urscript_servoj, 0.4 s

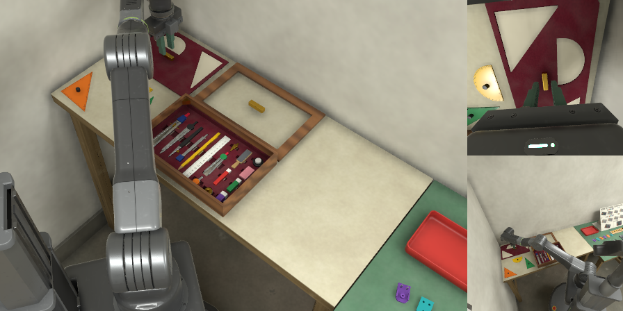R joints -82 74 18 0 88 -44, 235 741 47, 1 -1 -100, 81 58 0, 25. Torso joints 370. Base. Camera 109 -518 1148, 16 59 -79, 97 -25 0
servoj([-1.4261, 1.2900, 0.3225, -0.0057, 1.5318, -0.7677])
rq_move(198)
set_torso([0.370])
set_base([0.000, 0.000, 0.0000])

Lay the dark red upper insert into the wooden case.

servoj([-1.4257, 1.2901, 0.3293, -0.0060, 1.5221, -0.7656])
set_base([0.000, 0.000, -0.0001])
